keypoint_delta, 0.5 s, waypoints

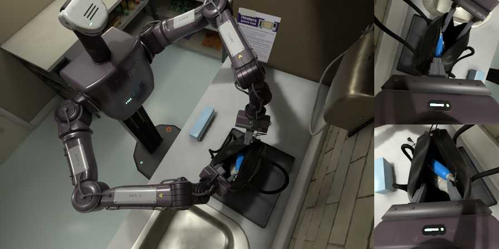R 60 847 204, 54 67 51, 69 -1 -72, 53. L 141 761 297, -12 89 -43, -95 3 31, 0. Base. Camera 1907, -11 89 45, 99 12 0

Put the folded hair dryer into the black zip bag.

R499501499499498505505498498 L474544460503506509510503504 B500500500
